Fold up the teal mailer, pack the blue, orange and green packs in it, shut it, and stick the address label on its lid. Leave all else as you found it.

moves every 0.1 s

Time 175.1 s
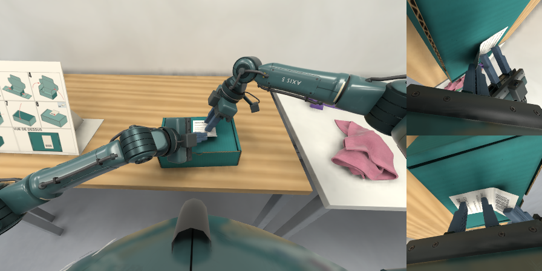C547 R502599353453588498505500400028e588546310 L501596339561552560497426567000e400584278 E497547

R500510500
hold
hold
hold
hold
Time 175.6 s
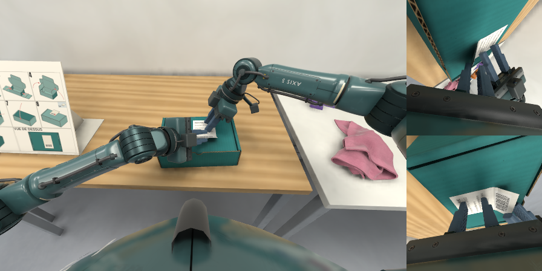C546 R501599354453588499505501400027e588547310 L501595339561551560497425566013e399584279 E497547

hold
hold
hold
L500501502
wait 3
L498488488
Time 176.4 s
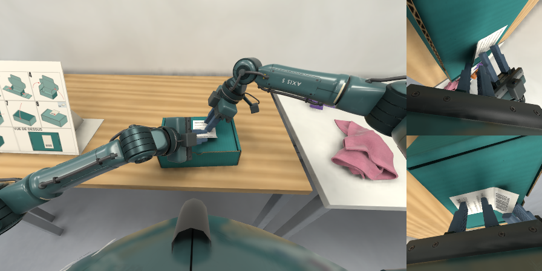C546 R501599354453588499505501400027e588547310 L501595339561551560497425566013e400584279 E497547

L494475475499500500527
L482471476
R500507500 L471474485e471478488
R500496497 L463478492e464472481
R501485492 L459482495e462470474
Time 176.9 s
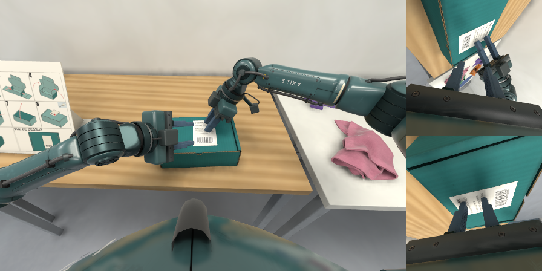C547 R502599353453588498505500400028e589546310 L489582329561552560497426567040e388575273 E497547

R501480484 L457487496e463469467
R501486478 L456489497e465466462
R501502480 L455491499
R500516485 L458492499
R500521492 L474495500
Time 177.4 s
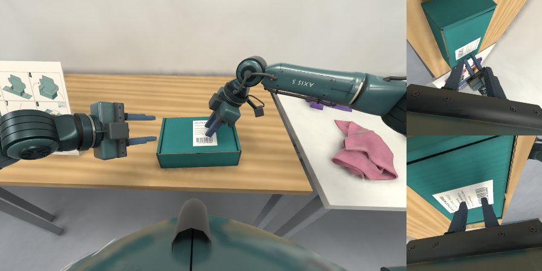C547 R502596344453588498505500400028e594545308 L466576327561552560497426567040e371557253 E497547

R501518497
R501511500
hold
hold
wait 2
L500501500
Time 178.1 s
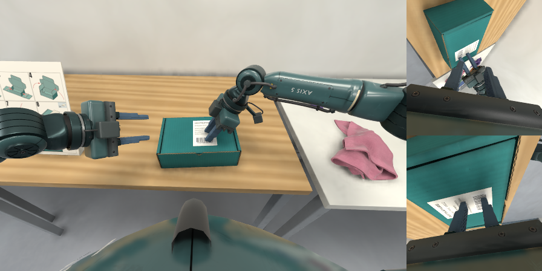C546 R502600343452588499505501400027e594547308 L464575328561552560497426567040e370556251 E497547

hold
hold
L500501501
hold
R502504500499500499532
R506486499
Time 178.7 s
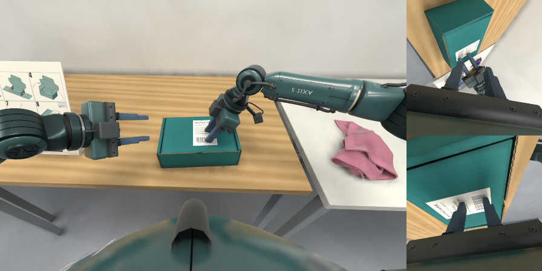C546 R503599343453588498505501400037e594546307 L464576327561552560497426567040e370556251 E497547

R512466497
R524459492
R537467487
R545476485499500500500
R548480483
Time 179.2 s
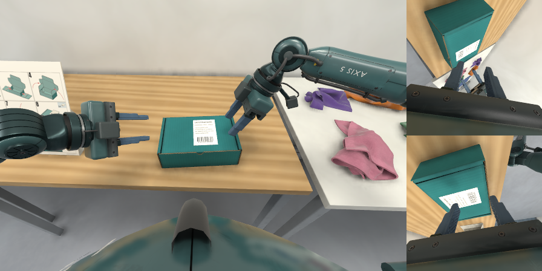C547 R520582337453588498505500400059e607540299 L464576327561552560497426567040e370556251 E497547

R548481482
R546483484
R529490490
hold
R500500500
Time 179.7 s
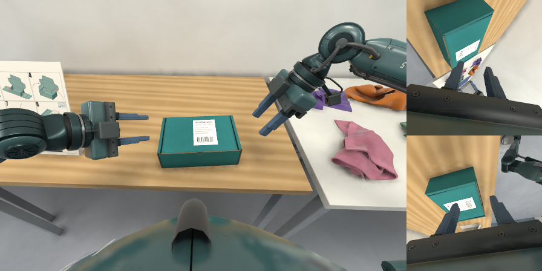C547 R535576332453588498505500400059e619538286 L464576327561552560497426567040e370556251 E497547

hold
hold
hold
hold
hold
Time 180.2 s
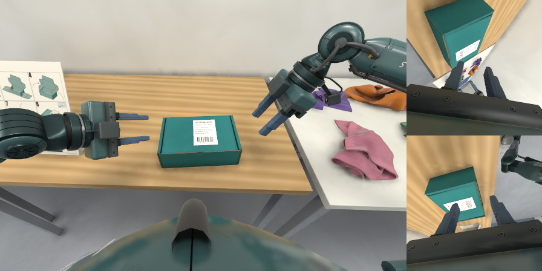C547 R535576332454589498505500400059e619538287 L464576327561552560497426567040e370556251 E497547

hold
hold
hold
hold
hold
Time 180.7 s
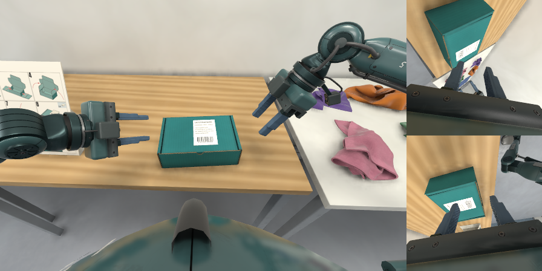C547 R535576332454589498505500400059e619538287 L464576327561552560497426567040e370556251 E497547

done
